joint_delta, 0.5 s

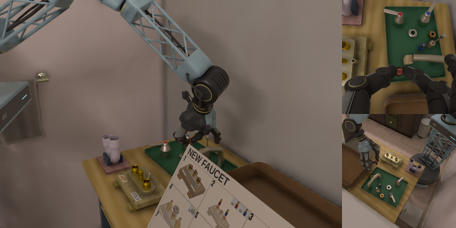R joints 13 52 -8 83 36 68 -58, 774 -89 980, -10 52 -85, 95 31 7, 5, tips 0 -15 175, 30 95 176, 0 14 178, -30 96 176. Torso joints 591. Camera 597 -1047 1453, 11 93 -36, 99 -12 -1

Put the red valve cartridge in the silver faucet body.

R514391496754521396390495t500519491i500499500m500470484r500499500
